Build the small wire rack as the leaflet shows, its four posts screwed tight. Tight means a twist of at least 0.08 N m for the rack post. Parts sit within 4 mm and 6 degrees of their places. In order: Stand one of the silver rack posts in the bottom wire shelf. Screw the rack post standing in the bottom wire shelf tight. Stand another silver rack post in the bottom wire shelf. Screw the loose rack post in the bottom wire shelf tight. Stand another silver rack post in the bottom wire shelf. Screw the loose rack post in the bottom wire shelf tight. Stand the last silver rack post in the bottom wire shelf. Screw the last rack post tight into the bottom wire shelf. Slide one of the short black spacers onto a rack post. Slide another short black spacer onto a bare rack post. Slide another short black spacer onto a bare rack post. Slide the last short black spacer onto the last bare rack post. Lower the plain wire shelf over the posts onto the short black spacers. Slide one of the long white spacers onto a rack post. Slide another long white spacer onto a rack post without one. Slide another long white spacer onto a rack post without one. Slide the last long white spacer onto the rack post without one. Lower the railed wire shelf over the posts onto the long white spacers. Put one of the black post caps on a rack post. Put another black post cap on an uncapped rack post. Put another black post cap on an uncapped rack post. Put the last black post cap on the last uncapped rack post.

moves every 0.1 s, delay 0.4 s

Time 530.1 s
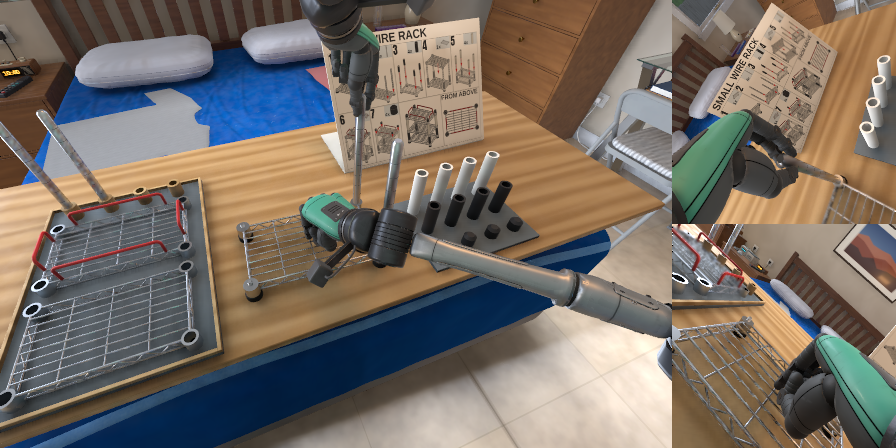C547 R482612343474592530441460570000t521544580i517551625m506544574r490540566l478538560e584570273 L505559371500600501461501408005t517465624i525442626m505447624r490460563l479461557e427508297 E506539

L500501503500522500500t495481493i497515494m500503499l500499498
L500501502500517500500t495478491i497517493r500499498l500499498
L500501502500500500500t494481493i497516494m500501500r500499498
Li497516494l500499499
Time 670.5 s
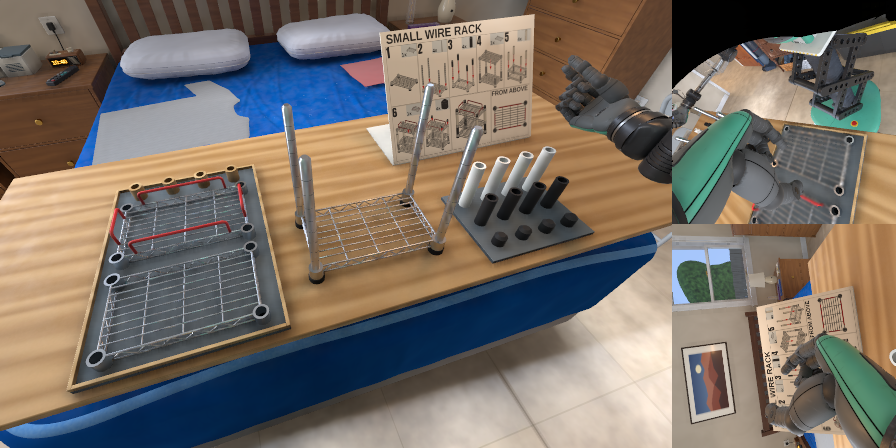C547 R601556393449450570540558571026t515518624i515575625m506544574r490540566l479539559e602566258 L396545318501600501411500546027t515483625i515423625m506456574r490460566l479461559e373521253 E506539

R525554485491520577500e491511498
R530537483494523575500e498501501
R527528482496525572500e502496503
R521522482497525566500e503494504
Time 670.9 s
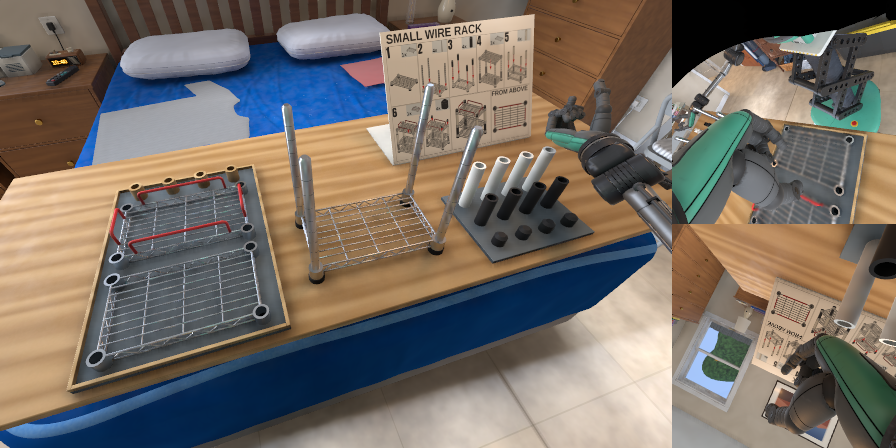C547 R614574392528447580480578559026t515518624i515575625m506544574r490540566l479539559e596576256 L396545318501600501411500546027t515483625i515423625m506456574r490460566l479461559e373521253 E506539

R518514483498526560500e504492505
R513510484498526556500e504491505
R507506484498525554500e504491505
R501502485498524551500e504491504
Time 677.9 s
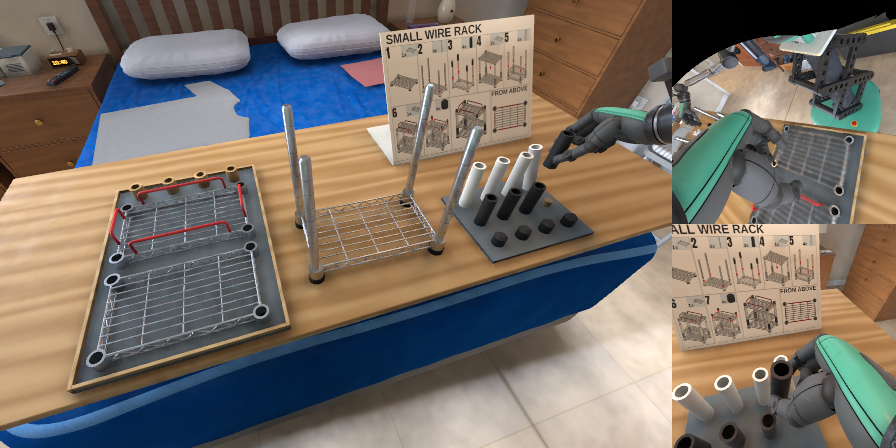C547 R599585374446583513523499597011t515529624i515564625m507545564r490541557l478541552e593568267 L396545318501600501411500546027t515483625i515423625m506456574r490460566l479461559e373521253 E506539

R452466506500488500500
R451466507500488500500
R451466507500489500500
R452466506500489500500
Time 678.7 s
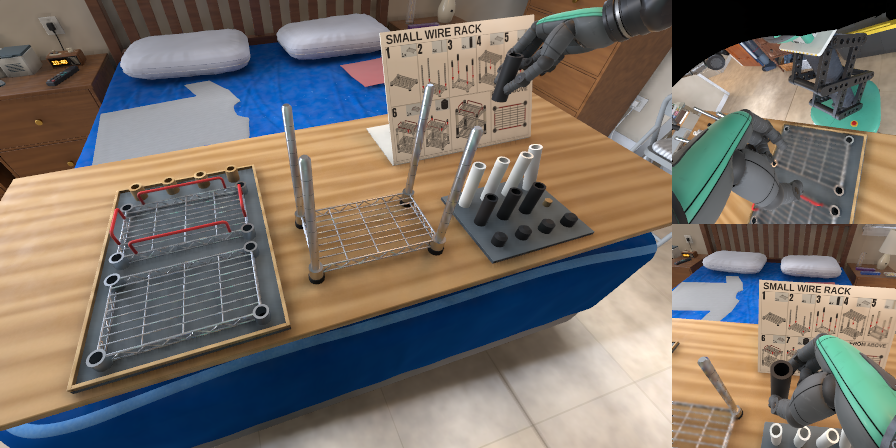C547 R563554378445583494490500599011t515529624i515564625m507545564r490541557l478541552e581551282 L396545318501600501411500546027t515483625i515423625m506456574r490460566l479461559e373521253 E506539

R490492501
hold
R500500500
hold
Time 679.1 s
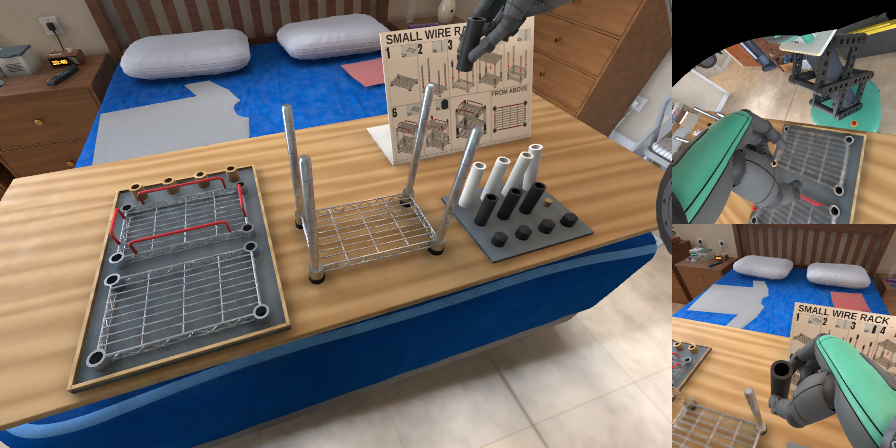C547 R546543380446583487477500597010t515529624i515564625m507545564r490541557l478541552e572539288 L396546318501600501411500546027t515483625i515423625m506456574r490460566l479461559e373521253 E506539

R499500499
R493504497501500500500
R486509494502500499500
R480513491503500499500
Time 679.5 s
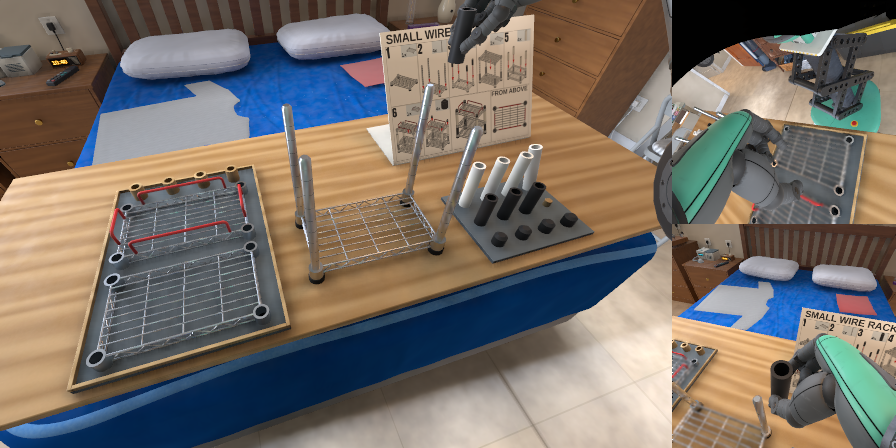C547 R543541380446583485474500597010t515529624i515564625m507545564r490541557l478541552e570536288 L396545318501600501411500546027t515483625i515423625m506456574r490460566l479461559e373521253 E506539

R479516490
R485517493e503523495
R494516497
R500515500
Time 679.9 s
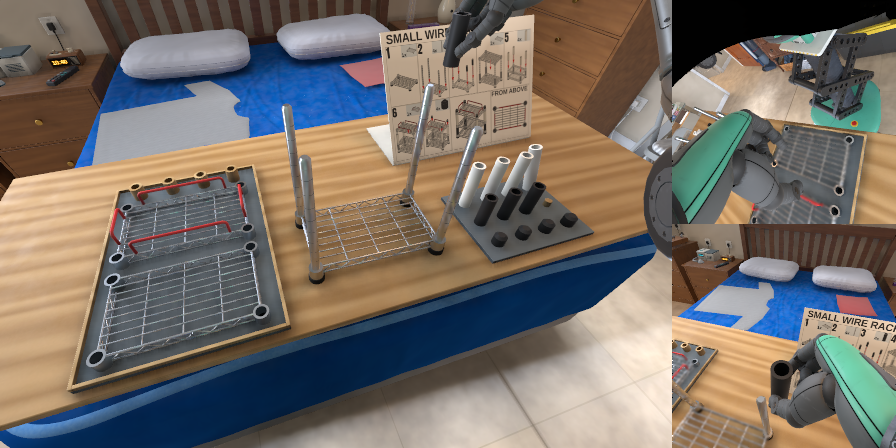C547 R541543379446583487475499597010t515529624i515564625m507545564r490541557l478541552e570541288 L396545318501600501411500546027t515483625i515423625m506456574r490460566l479461559e373521253 E506539

R500512500501499501500
R500507500t500506499i501493498r500501500
R500502500500500500500
hold
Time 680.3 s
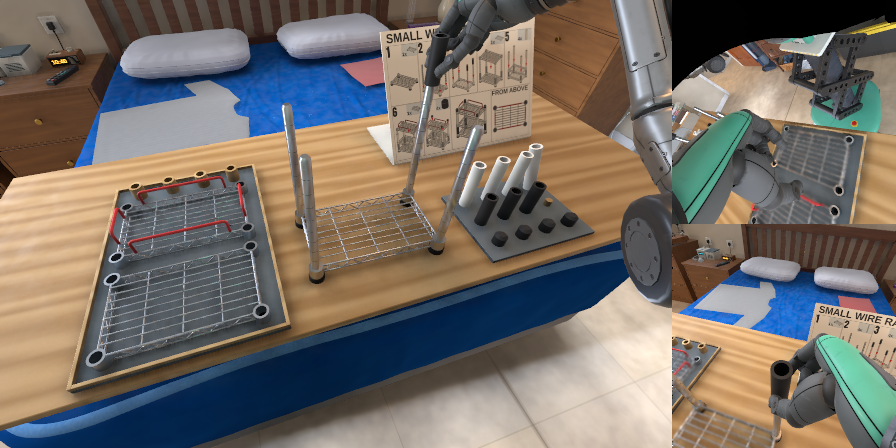C547 R535549376447584488475498597010t515529624i515564625m507545564r490541557l478541552e571551286 L396545318501600501411500546027t515483625i515423625m506456574r490460566l479461559e373521253 E506539

hold
R500509499
R500520499
R500533500
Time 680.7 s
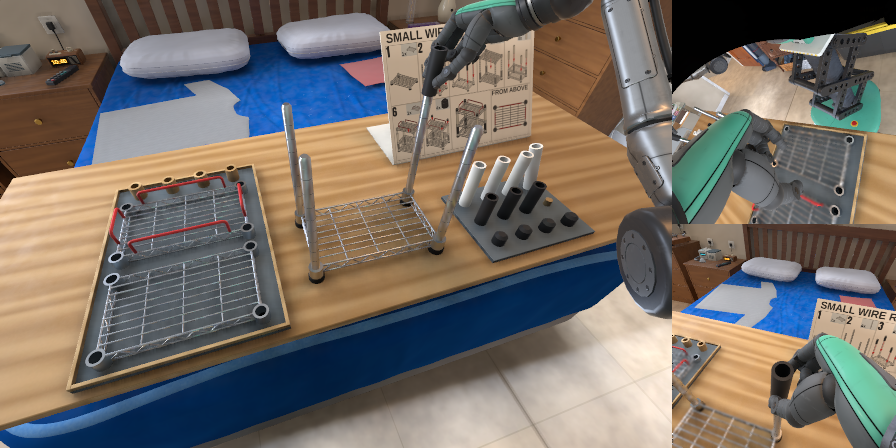C547 R535552377446584488474497597011t515528624i515564625m507545564r490542557l478541552e571553285 L396545318501600501411500546027t515483625i515423625m506456574r490460566l479461559e373521253 E506539

R500539500
R500544500
R501545499
R501546499
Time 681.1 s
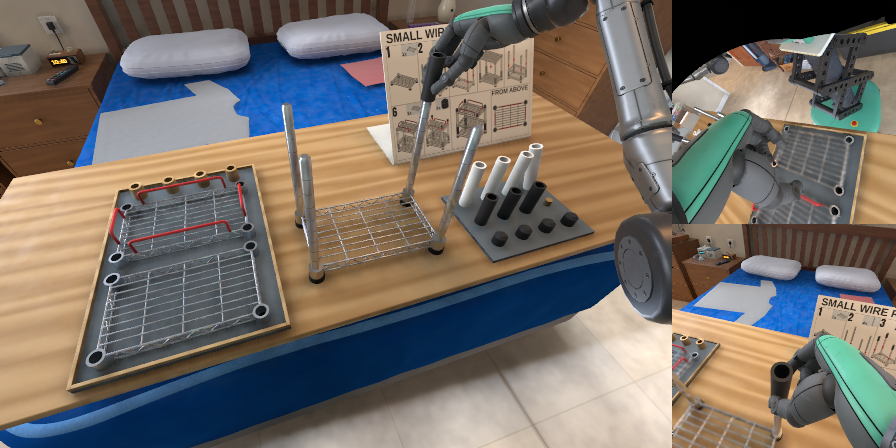C547 R534556376447584488474497597011t515529624i515564625m507545564r490542557l478541552e571556285 L396545318501600501411500546027t515483625i515423625m506456574r490460566l479461559e373521253 E506539

R500545500
R500545500
R500545500
R500544499
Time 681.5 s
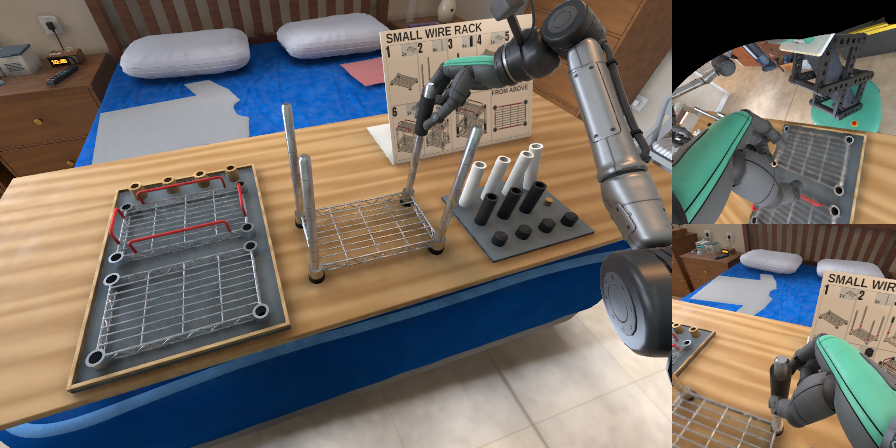C547 R534573376446584488474497597011t515529624i515564625m507545564r490542557l478541552e571564281 L396545318501600501411500546027t515483625i515423625m506456574r490460566l479461559e373521253 E506539

R500541499
R500533499
R501524500t500505499i500495499
R501512500t500502500i500498500
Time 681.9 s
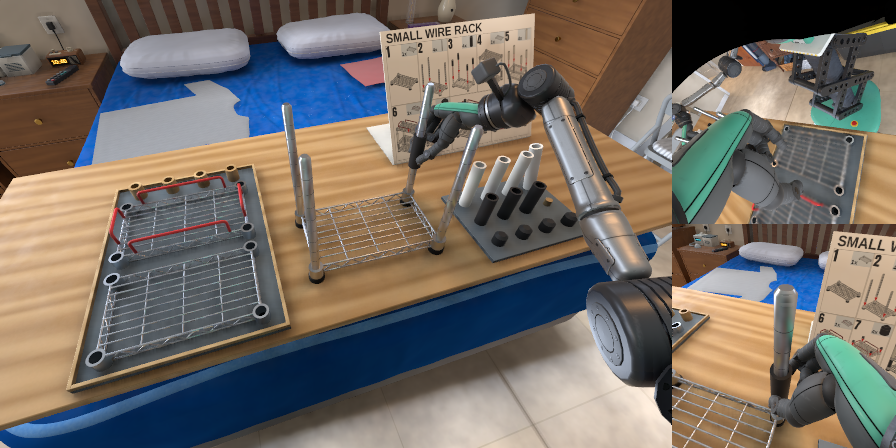C547 R534592377446584488474497597011t515529624i515564625m507545564r490542557l478541552e570571278 L396545318501600501411500546027t515483625i515423625m506456574r490460566l479461559e373521253 E506539

Rt500499500i500501500
Rt500498500
Rt500498500i500502500
Rt500497500i500502500
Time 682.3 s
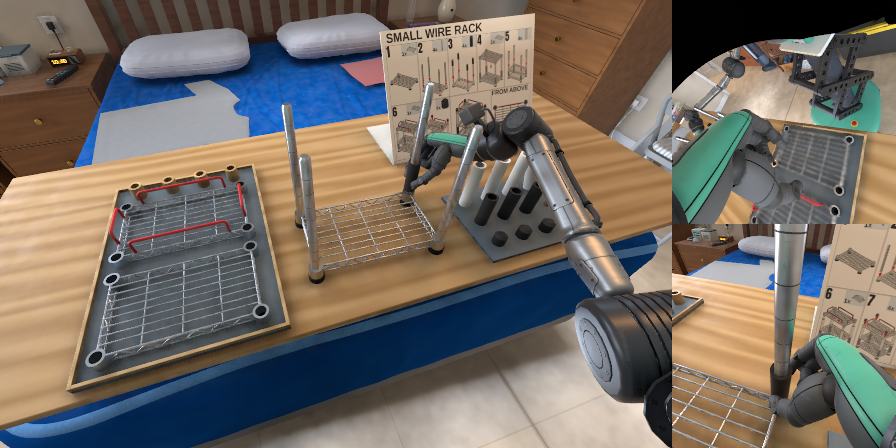C547 R534606377446583488474497597011t515529624i515564625m507545564r490542557l478541552e568574276 L396545318501600501411500546027t515483625i515423625m506456574r490460566l479461559e373521253 E506539

Rt500495500i500505500m500500502r500500501l500499501
Rm500499505r500500502l501498503
Rm500500506r500497504l501498503
Rm500500506r500498506l501499505
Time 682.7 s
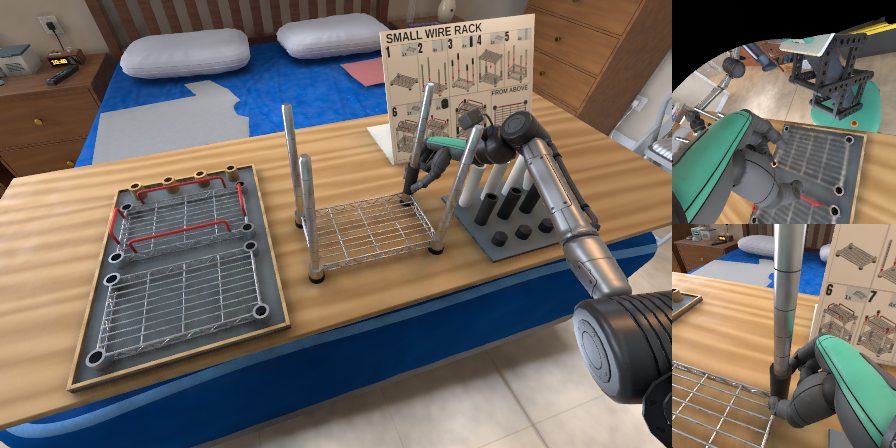C547 R534607377446584488474497597013t515527625i515566625m507545564r490542557l478541552e568575276 L396545318501600501411500546027t515483625i515423625m506456574r490460566l479461559e373521253 E506539

Rm500499505l500500504
Rm499500502r500501503
Rm499500502r500500502l500500502
Rr500500502
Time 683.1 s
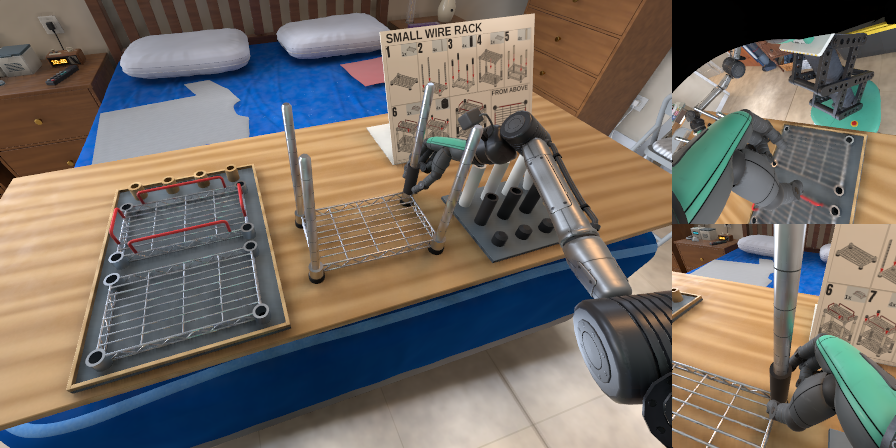C547 R534607377446584488474497597020t515522625i515571625m507544569r490541560l479539554e568575276 L396545318501600501411500546027t515483625i515423625m506456574r490460566l479461559e373521253 E506539

hold
R501499500t500498500i500502500
R508497502t500496500i500504500
R517492503
R524480505500501500500
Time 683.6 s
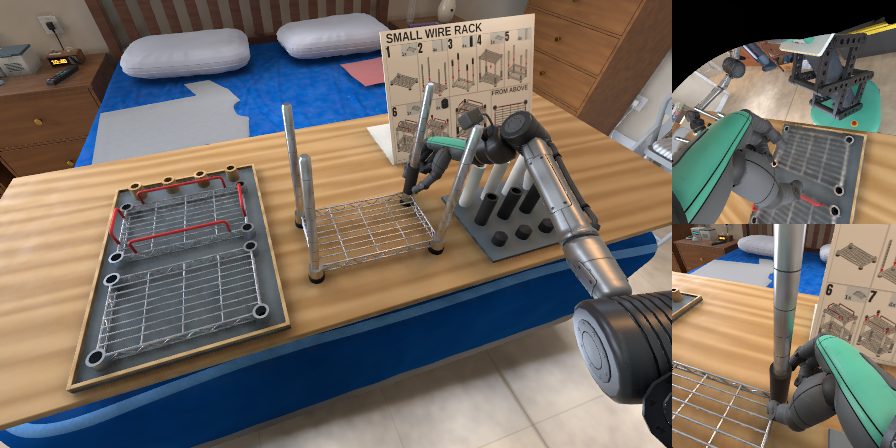C547 R534607377446584488474497597020t515522625i515571626m506544574r490540566l478539559e568575276 L396545318501600501411500546027t515483625i515423625m506456574r490460566l479461559e373521253 E506539

R525468505500503500500
R517456503500505500500
R510449499500506500500
R516451496500508500500
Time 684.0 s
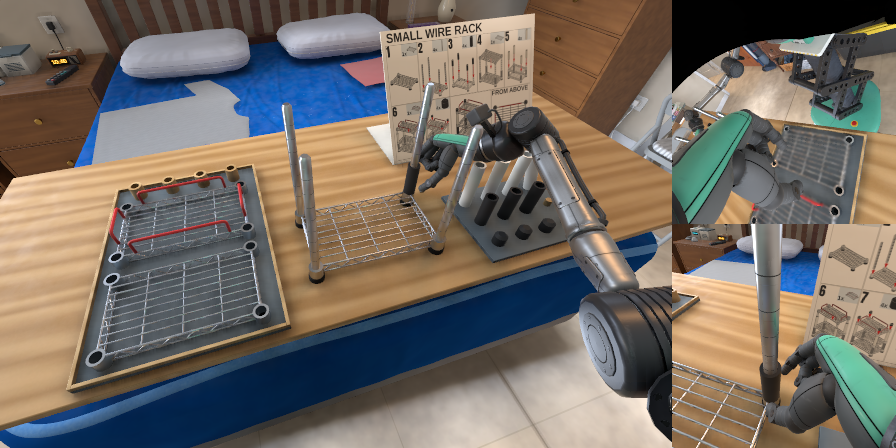C547 R539605377446584488474497597026t515519625i515575626m506544574r490540566l479539559e569573277 L396545318501600501411500546027t515483625i515423625m506456574r490460566l479461559e373521253 E506539

R529459493499509500500
R542475490499508500500
R551489489499507501500
R555499488499507501500
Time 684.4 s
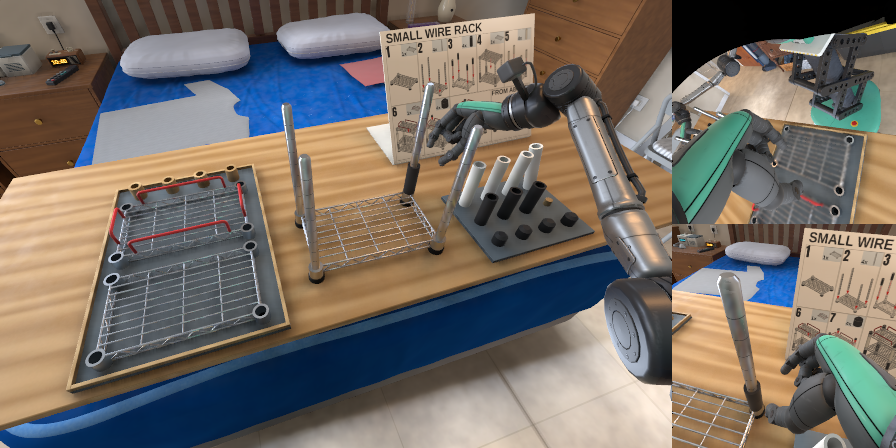C547 R545587378446584492481497598026t515518625i515575626m506544574r490540566l479539559e574569278 L396545318501600501411500546027t515483625i515423625m506456574r490460566l479461559e373521253 E506539

R555499488500507500500
R554500487500507500500
R554500487500507500500
R555502487499507500500
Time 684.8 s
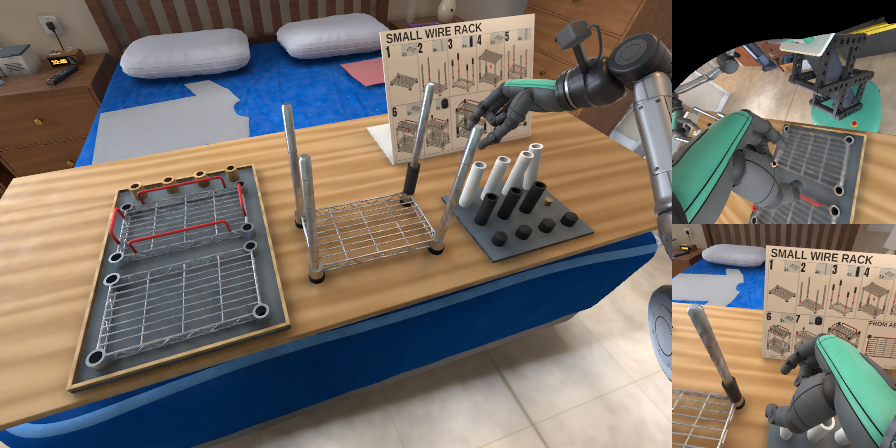C547 R563578375445583498493498600026t515518625i515575626m506544574r490540566l479539559e581568274 L396545318501600501411500546027t515483625i515423625m506456574r490460566l479461559e373521253 E506539

R554504488499507500500
R550515489499508500500
R543527490499509500500
R529541493499509500500
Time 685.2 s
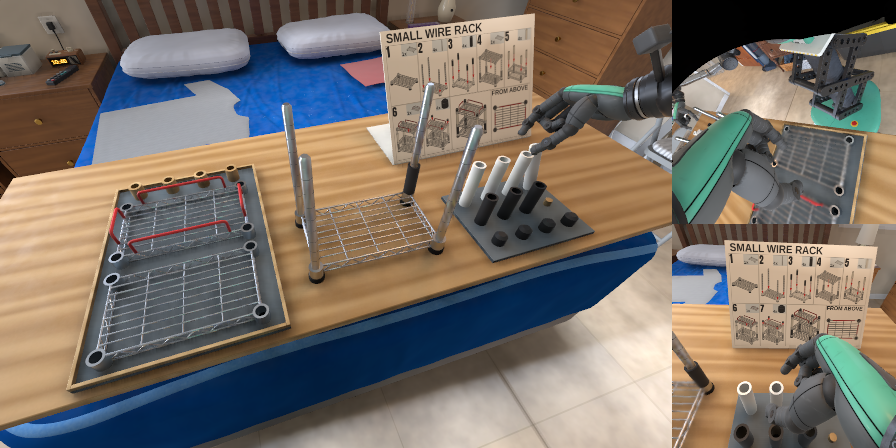C547 R585578370445583503503498600026t515518625i515575626m506544574r490540566l479539559e590568269 L396545318501600501411500546027t515483625i515423625m506456574r490460566l479461559e373521253 E506539

R517549496500508500500
R506551498500507500500
R501546499500506500500
R499535499500505499500
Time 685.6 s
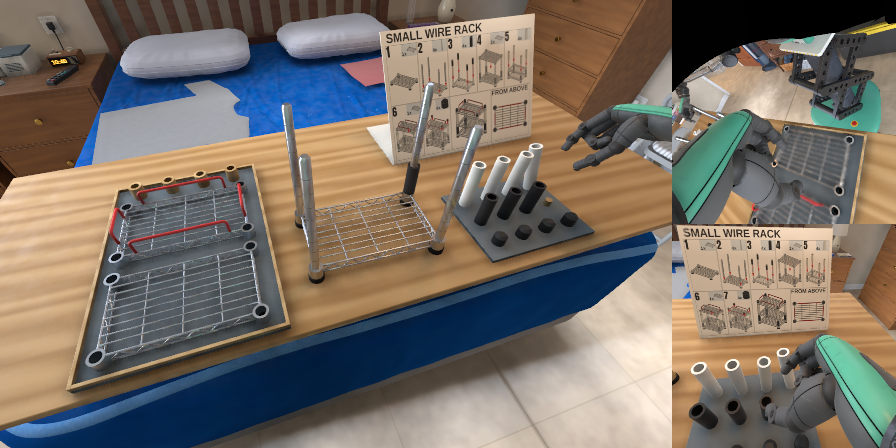C547 R604586366445583508515500599026t515518625i515575626m506544574r490540566l479539559e596568264 L396545318501600501411500546027t515483625i515423625m506456574r490460566l479461559e373521253 E506539

R499524499500503499500
R500512500
R500504500
hold
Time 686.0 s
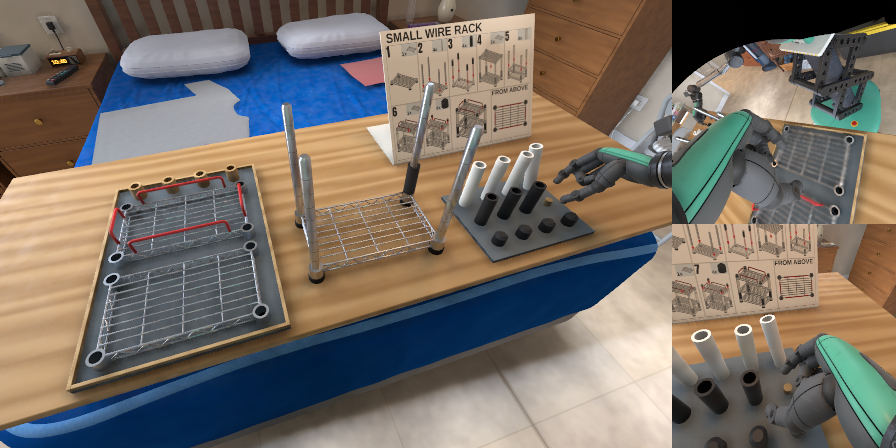C547 R607605365446583513524500597026t515518625i515575626m506544574r490540566l479539559e594575260 L396545318501600501411500546027t515483625i515423625m506456574r490460566l479461559e373521253 E506539

hold
hold
R494501501t500502500i500499500
R488503503i499498500
R481506505
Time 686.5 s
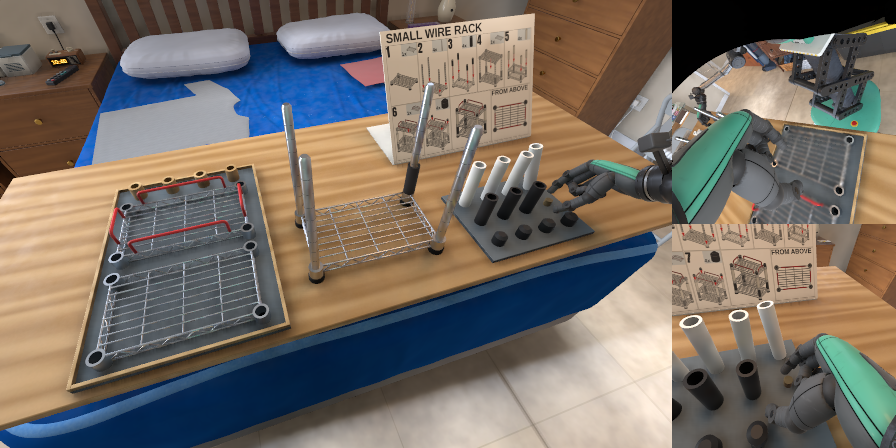C547 R607610365447583514525500597026t515518625i515575626m506544574r490540566l479539559e593577259 L396545318501600501411500546027t515483625i515423625m506456574r490460566l479461559e373521253 E506539

R479506506i500499500e495504499
R481505505
R487503504
R492503501
hold
